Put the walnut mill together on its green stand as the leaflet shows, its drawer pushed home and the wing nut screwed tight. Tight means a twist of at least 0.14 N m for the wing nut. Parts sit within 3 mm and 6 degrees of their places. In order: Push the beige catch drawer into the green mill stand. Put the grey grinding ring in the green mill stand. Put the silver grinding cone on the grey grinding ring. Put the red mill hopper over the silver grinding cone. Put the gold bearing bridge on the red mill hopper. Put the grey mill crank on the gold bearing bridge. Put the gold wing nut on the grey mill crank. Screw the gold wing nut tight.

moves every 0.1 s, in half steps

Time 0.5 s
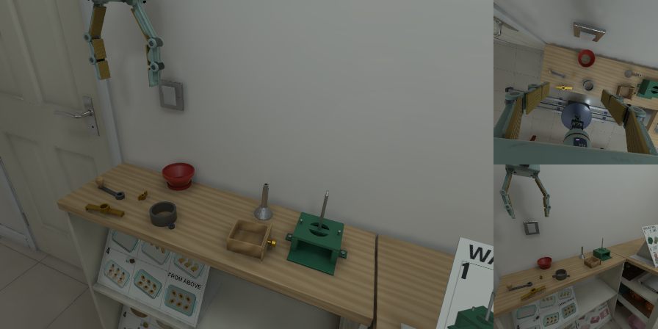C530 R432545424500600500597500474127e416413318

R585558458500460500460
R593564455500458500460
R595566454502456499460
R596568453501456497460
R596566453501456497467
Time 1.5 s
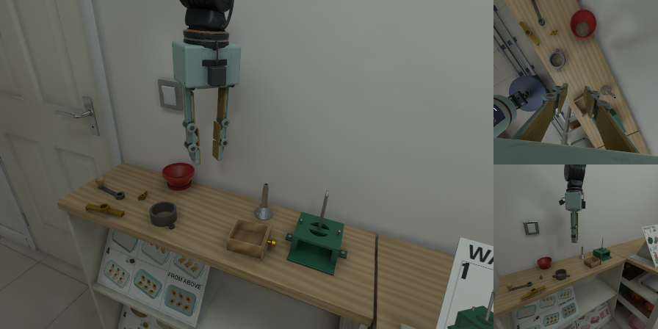C530 R483582399498600500583502556044e443418320

R595566454501456494500
R595566454499456496500
R595568454499454496500
R596568456499456496500
R595566454499456496500
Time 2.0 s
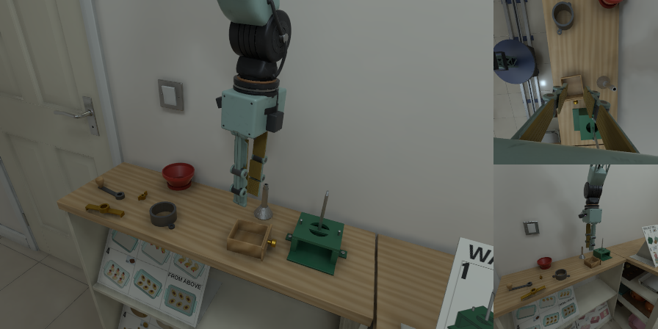C530 R508600386498600500553501585044e461426323

R593566455499456496500
R580560462501464494500
R561552472501474494500
R535536483499484496500
R515522494499492496500
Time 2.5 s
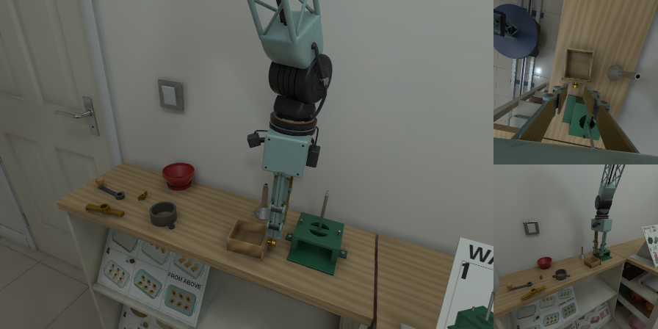C530 R525614378498600500529500596044e478435325

R504510499
R500504500
R500502500
hold
hold
hold
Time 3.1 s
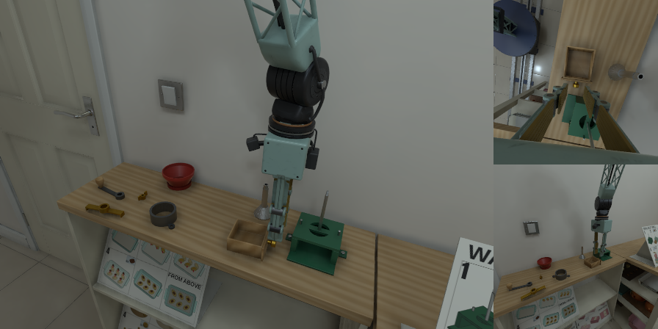C530 R525615378500600500528500596044e478436326

hold
R500520500
R498538501
R498552501
R499548498
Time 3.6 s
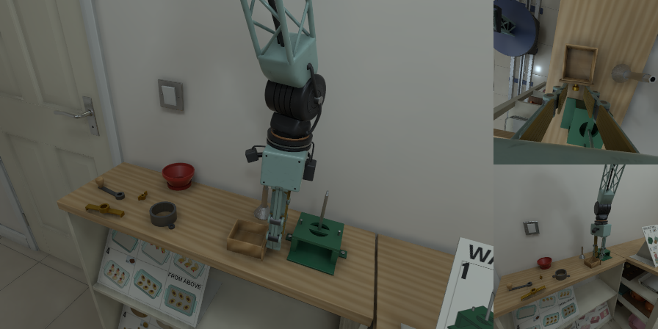C530 R525623378500600500528501596044e481440329

R502538499
R500520500
R500506500
R500504500
R500502500
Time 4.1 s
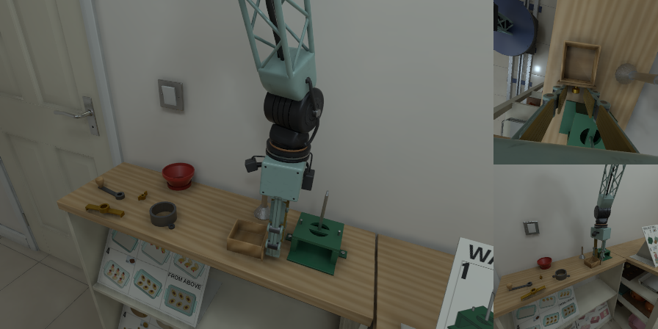C530 R525628378500600500528500596044e483443332

hold
hold
hold
R500500500500498500464
hold
hold
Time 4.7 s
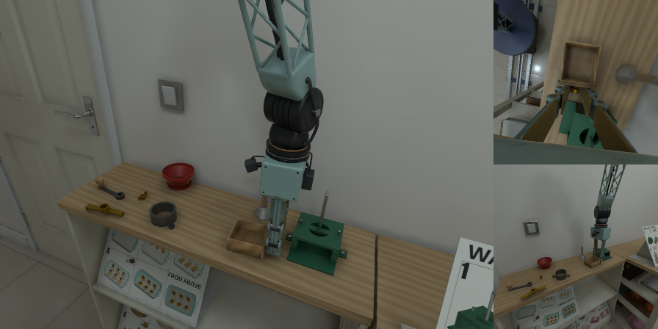C530 R525628378500600500527500596027e483443331

hold
hold
hold
R500498500
R500484500
R500464500500502500500
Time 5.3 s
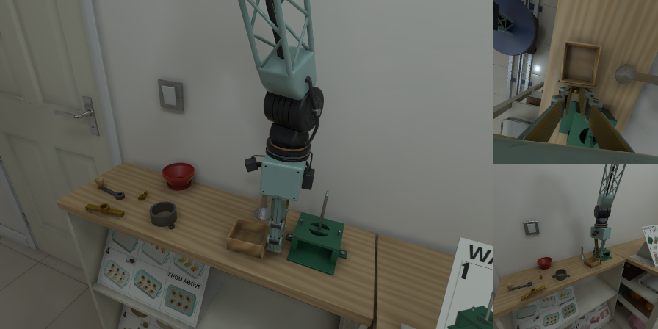C530 R525627378500600500527500596018e482442331

R501432494500508500500
R505412487500518500500
R511412466499538503500
R518430451499558503500
R524454443499570503500
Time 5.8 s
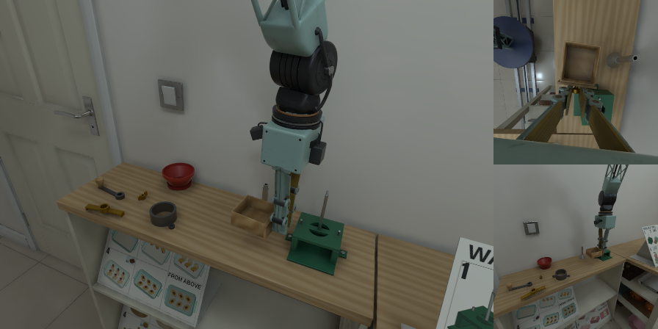C530 R527607372501600501553499585018e475430318

R521470439498572501500
R523486438497574502500
R521492439496574501500
R522500441497572499500
R521508439497574499500
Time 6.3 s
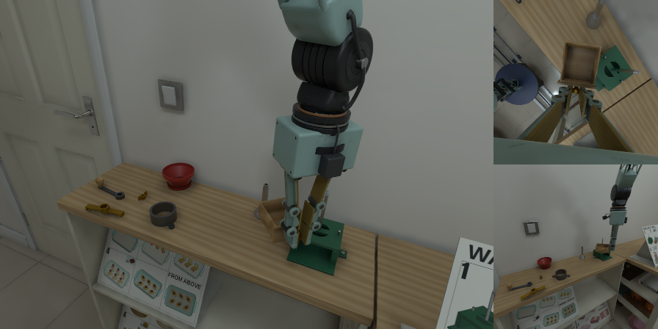C530 R533602355500600501595500530018e477425307

R521522439498572501500
R519540443498568501500
R517564457497552499500
R511578473497532499500
R504578488499516498500
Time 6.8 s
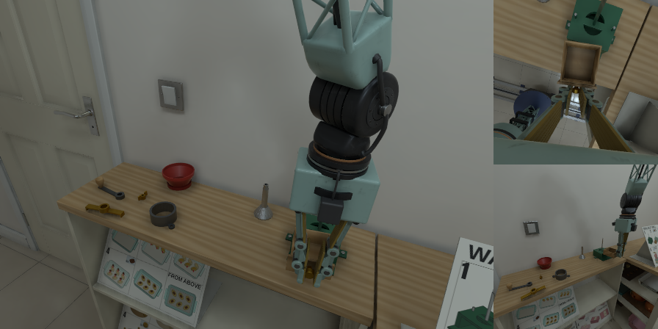C530 R537615342499600500597501476018e488431305

R499562496
R498536501
R501518502
R500506500
R500504500
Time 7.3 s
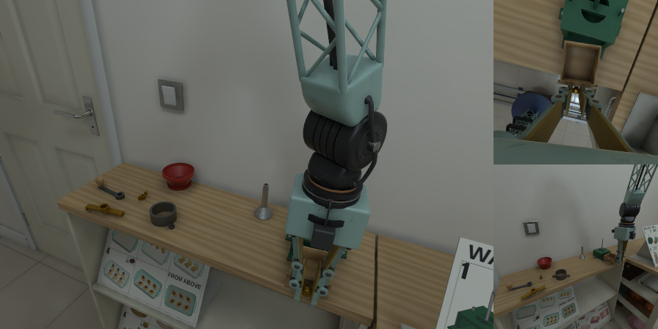C530 R537625342500600500597500474018e493436309

hold
hold
hold
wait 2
R503500508500502500500
R506500515500506500500
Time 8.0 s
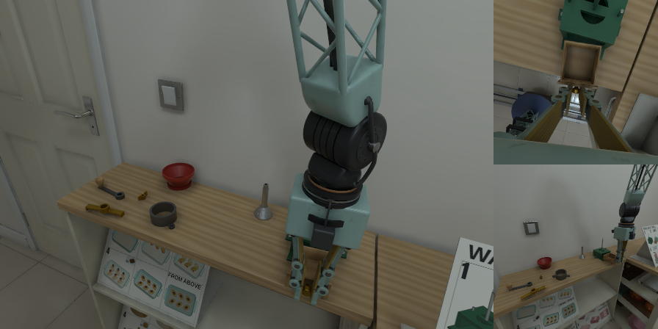C530 R538625343500600500596500473018e493436310

R508500522500508500500
R509500523500510500500
R503500529500512500500
R501500540502512499500
R508500550502508499500
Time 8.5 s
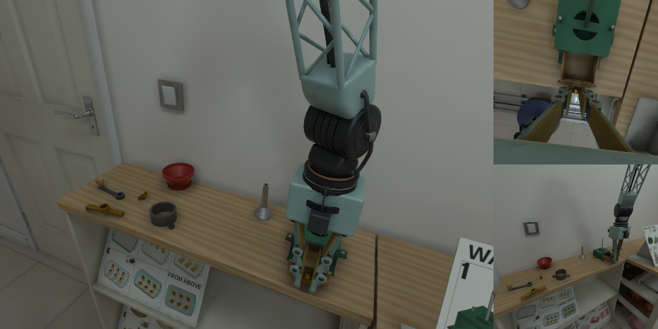C530 R539625351500600500593500464018e493438314

R516502555
R521502556
R521500551
R516502540
R509502528
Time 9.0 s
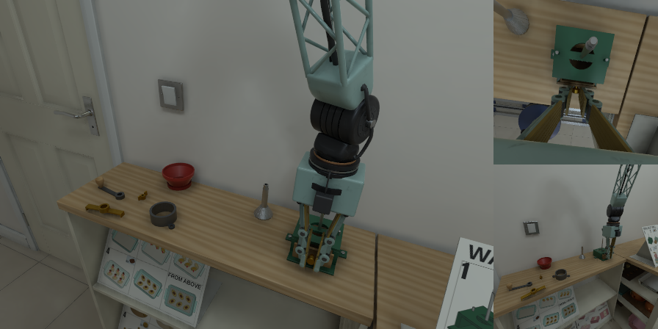C530 R544626364499600499593500463018e494444321

R508500519
R505498514
R503500508
hold
hold
R503498505502500499540
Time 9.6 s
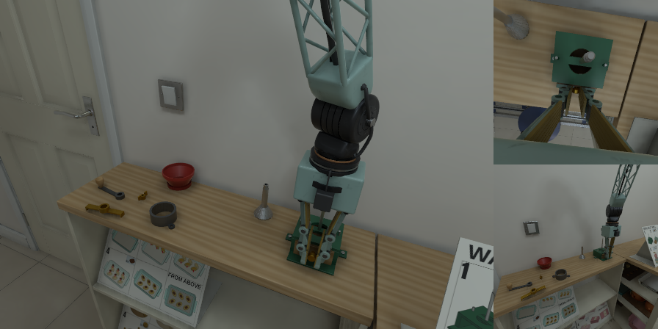C530 R545626366500600500593500463018e494444322

R502498506502500499540
R502496506502500499540
R501496502500500500540
R503496501500500500540
R501494502500500500540
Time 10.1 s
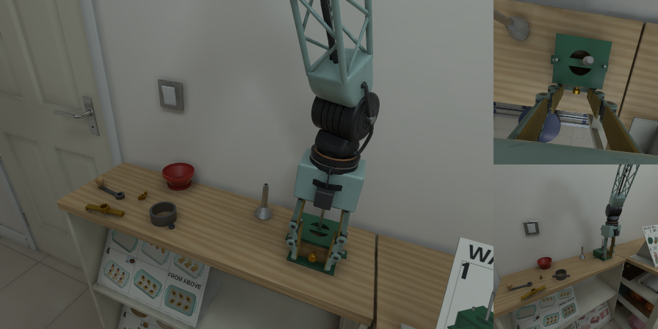C530 R545625367500600500593500463072e494444322

R500484500500500500527
R497470502
R477450509
R452436518500498500500
R423446529500494500500
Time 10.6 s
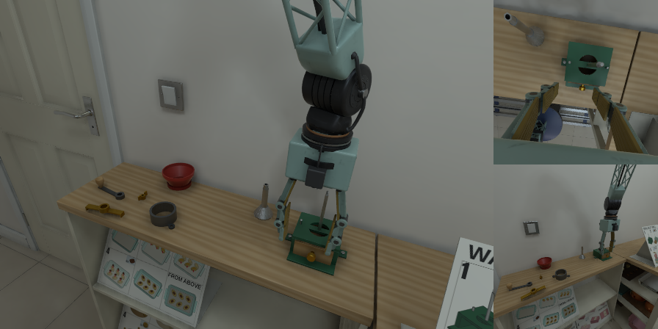C530 R538613370501600501593500464092e486437319

R401472536498492501500
R389494543498494501500
R384500543498494501500
R385502541499494503500
R386504542501492504500
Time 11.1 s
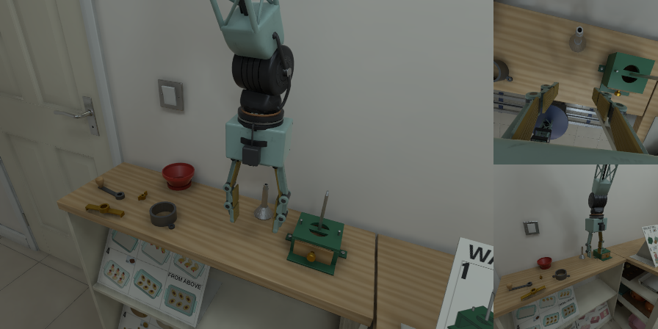C530 R508612381502600500595498470092e468431326

R386504542501492504500
R386504542501494504500
R385504541501494504500
R386502542501494504500
R386504542501492504500
